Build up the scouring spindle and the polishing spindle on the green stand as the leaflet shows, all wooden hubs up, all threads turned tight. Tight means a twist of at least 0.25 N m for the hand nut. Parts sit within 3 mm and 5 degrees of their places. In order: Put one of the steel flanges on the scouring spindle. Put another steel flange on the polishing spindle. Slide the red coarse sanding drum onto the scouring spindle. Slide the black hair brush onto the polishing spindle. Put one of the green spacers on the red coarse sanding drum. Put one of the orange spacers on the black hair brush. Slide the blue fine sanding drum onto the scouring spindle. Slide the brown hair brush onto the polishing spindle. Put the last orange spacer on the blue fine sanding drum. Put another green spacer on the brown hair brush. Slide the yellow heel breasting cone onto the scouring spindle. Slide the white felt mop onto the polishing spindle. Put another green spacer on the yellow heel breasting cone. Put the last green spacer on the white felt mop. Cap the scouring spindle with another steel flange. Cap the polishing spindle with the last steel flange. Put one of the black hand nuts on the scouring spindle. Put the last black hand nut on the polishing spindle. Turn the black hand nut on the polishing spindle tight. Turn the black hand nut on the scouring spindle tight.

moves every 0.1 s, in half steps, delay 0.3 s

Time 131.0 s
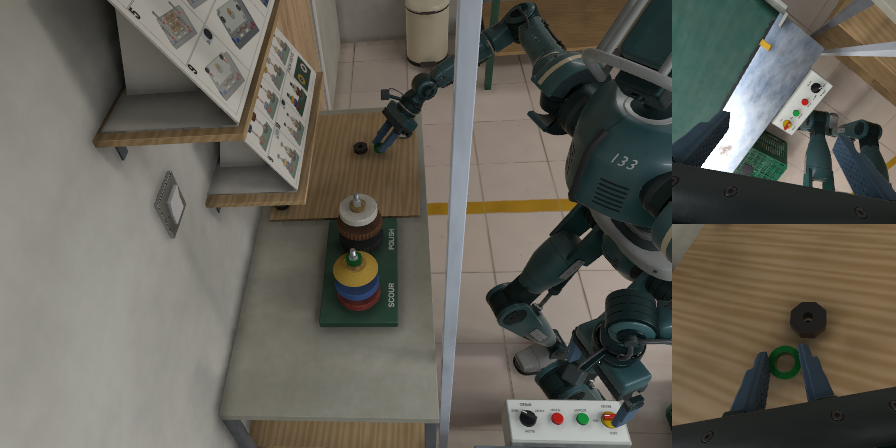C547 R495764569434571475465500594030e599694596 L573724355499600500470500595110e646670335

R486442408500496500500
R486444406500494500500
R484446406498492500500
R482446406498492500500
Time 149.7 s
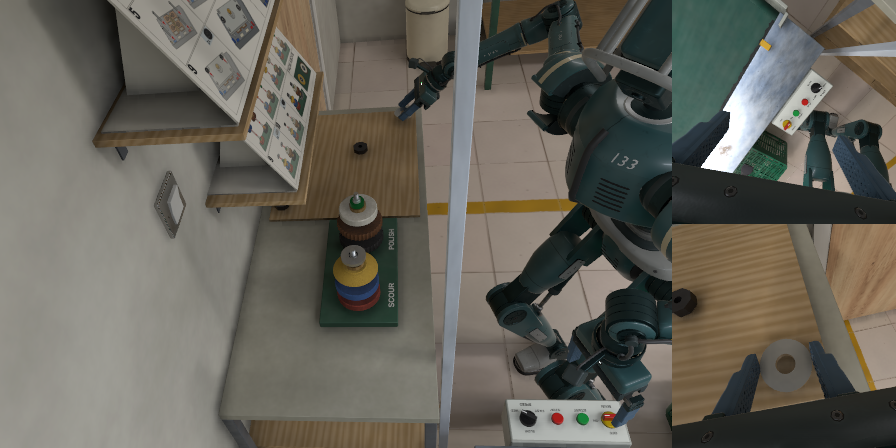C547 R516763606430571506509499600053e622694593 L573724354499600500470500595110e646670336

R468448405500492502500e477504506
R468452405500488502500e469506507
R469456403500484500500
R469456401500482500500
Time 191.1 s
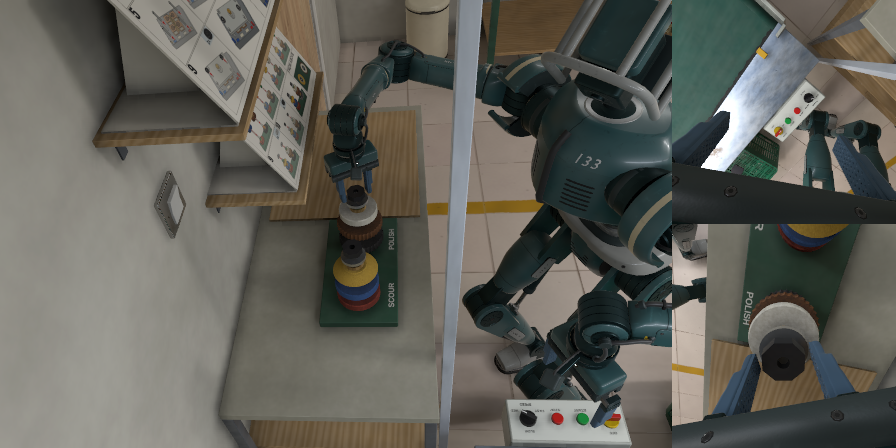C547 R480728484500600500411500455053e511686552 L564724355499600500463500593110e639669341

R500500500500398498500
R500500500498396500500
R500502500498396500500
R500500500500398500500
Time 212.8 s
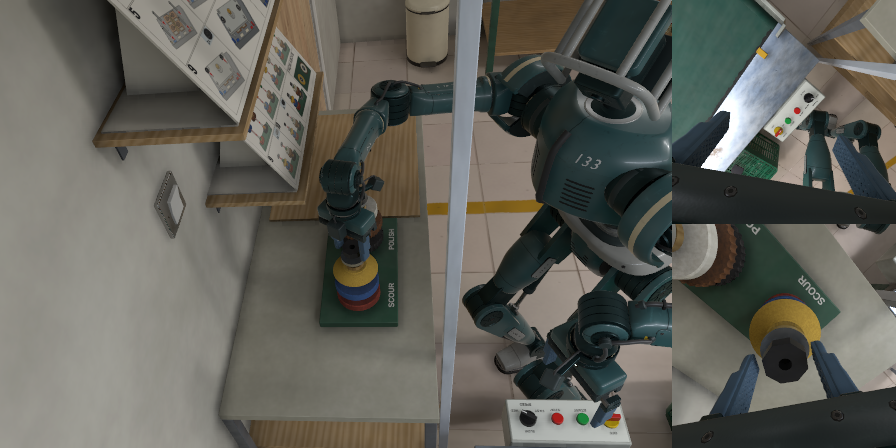C547 R477728442500600500580500440052e504685511 L564724355499600500463500593110e639669341

R498500500502602500490
R498500500502604502490
R498500500502604502500
R498498502502604502500
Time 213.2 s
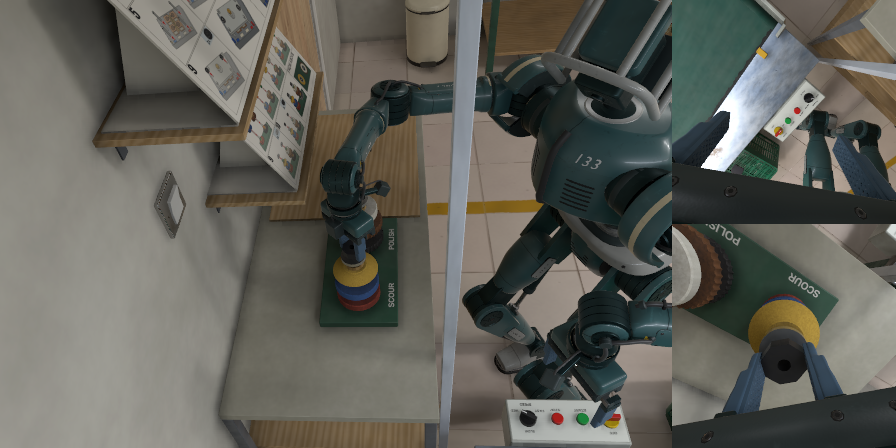C547 R477728442500600500557499418040e504685511 L564724355499600500463500593110e639669341

R498498502502604502500
R498498502502604500500
R498498502502604500500
R498498502504606500500
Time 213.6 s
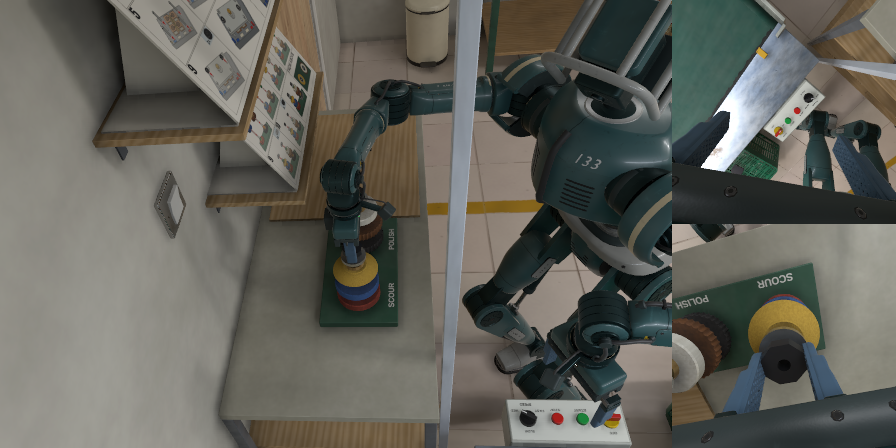C547 R477728442500600499482499402040e504685511 L564724355499600500463500593110e639669341

R498498502504606500500
R498498502504604500500
R498498502502604500500e500490496
R498498502502604498500
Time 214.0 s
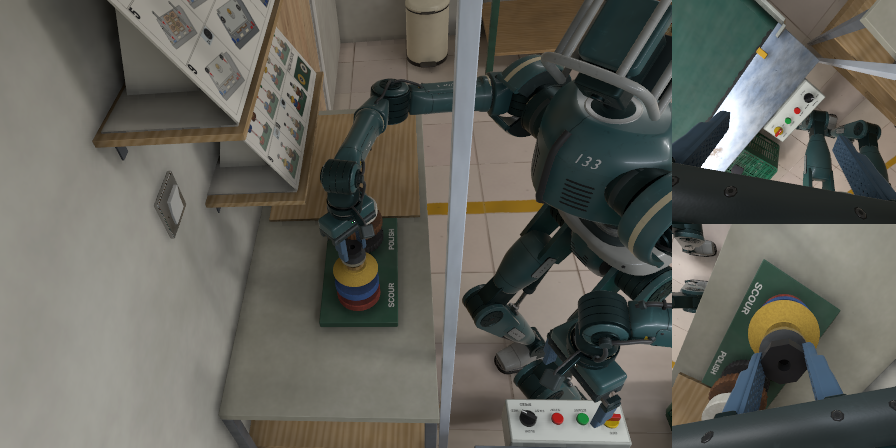C547 R477728442500600499417499444040e504685512 L564724355499600500463500593110e639669341

R498498502502604498500
R500498502502604498500
R500498502502604498500
R500498502502604498500
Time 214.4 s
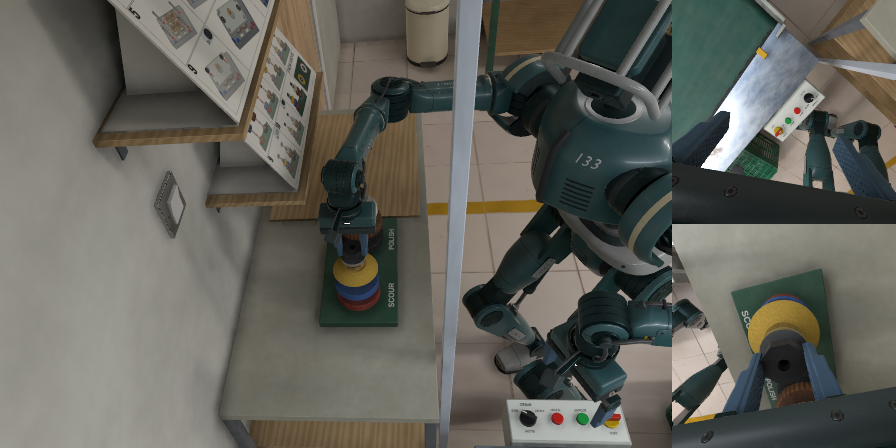C547 R477728442499600499402499518040e504684512 L564724355499600500463500593110e639669341

R500498502500606498500
R500498502500598498513
R500498502500560498500
R500498500500514498500
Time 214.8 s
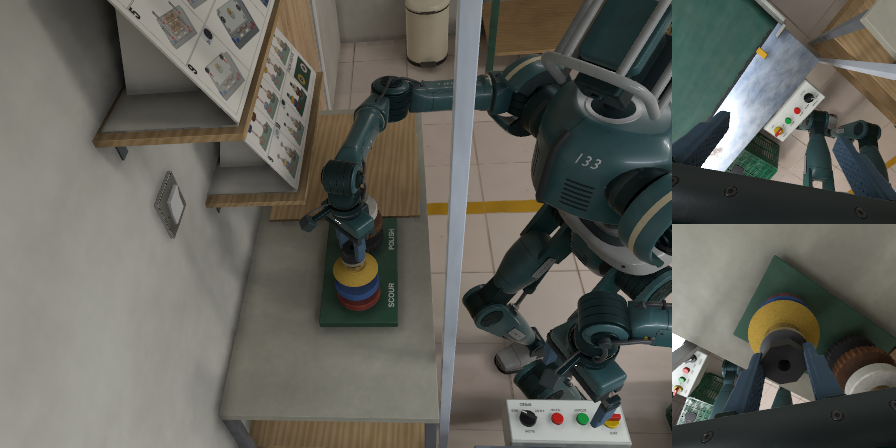C547 R477728442499600500443500582040e504683512 L564724355499600500463500593110e639669341

R500500500500458500500
R500500498500416500500
R500500500500398500500
R502500500500394500500
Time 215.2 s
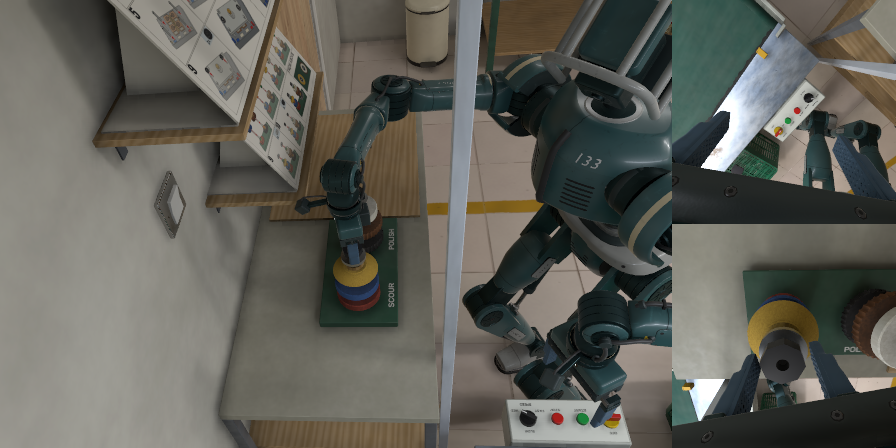C547 R477728442500600500485500599053e505682512 L564724355499600500463500593110e639669341

R502500500500394500500
R500500500500396498500
R500500500498396498500
R500502498498394500500
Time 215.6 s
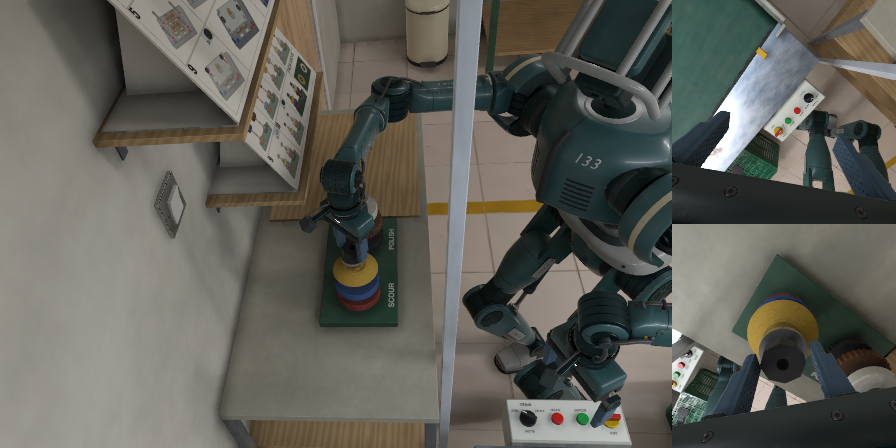C547 R477728442499600500425500566053e504683511 L564724355499600500463500593110e639669341

R500502500500394500500
R500500500500396500500
R500500500500396500500
R500500500500396500500
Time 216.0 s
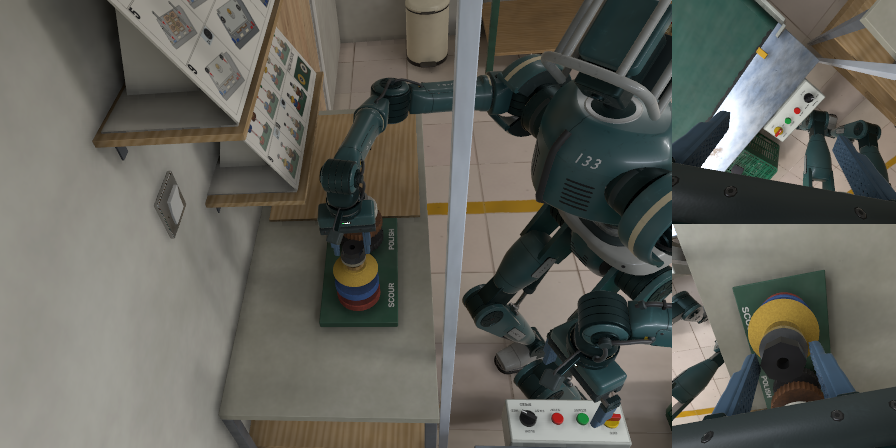C547 R477728442500600500400500492053e504684512 L564724355499600500463500593110e639669341

R500500500500396500500
R500500500500394498500
R500500500500394498500
R500500500498396500500
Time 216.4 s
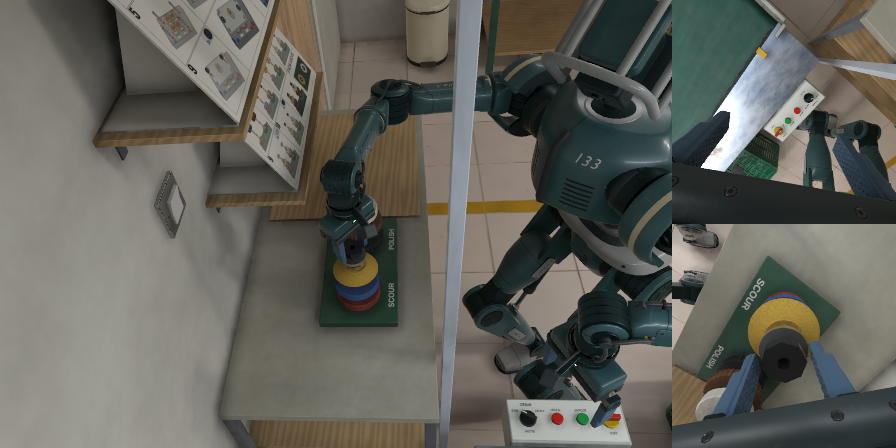C547 R477728442500600500435500424053e504685511 L564724355499600500463500593110e639669341

R500500500498396500500
R500500500500396500500
R500500500500396500500
R500500500500402500460
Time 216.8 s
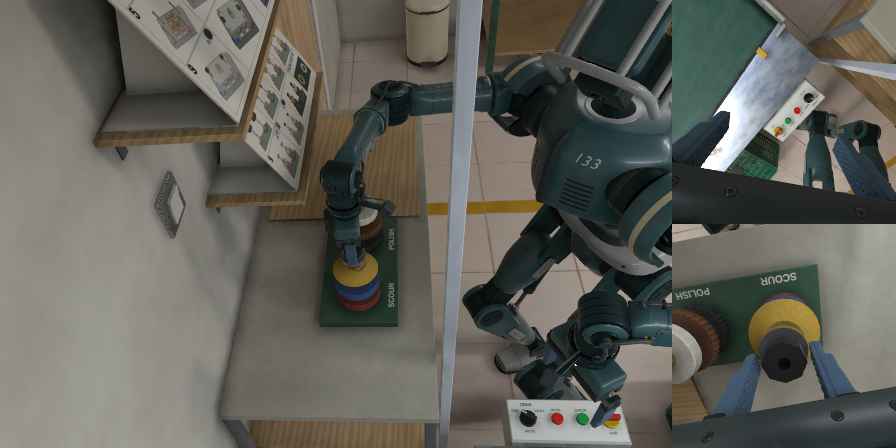C547 R477728442500600500509500400053e504686511 L564724355499600500463500593110e639669341

R500500500500438500460
R500500500500486500460
R498500502500542500460e500492500
R498500500500584500490
